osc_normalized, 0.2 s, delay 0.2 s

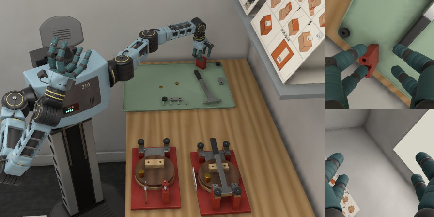R 351 -69 679, -25 60 75, 29 -70 66, 99, tips 19 -58 131, 19 58 131, -19 58 131, -19 -58 131. L -89 830 125, -6 27 -96, 16 -95 -28, 35, tips 19 26 131, 19 -26 131, -19 -26 131, -19 26 131. Base. Camera 1380 -422 1282, -65 43 -63, 56 83 0

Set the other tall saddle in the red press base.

[-0.008, -0.008, 0.002, 0.000, 0.000, 0.000, -0.78, 0.000, 0.000, 0.000, 0.000, 0.000, 0.000, 0.000, 0.000, 0.000, 0.000, 0.000, 0.000, -0.006, -0.002, 0.004, 0.000, 0.000, 0.000, 0.37, 0.000, 0.000, 0.000, 0.000, 0.000, 0.000, 0.000, 0.000, 0.000, 0.000, 0.000, 0.000, -0.147, 0.085, -0.002]
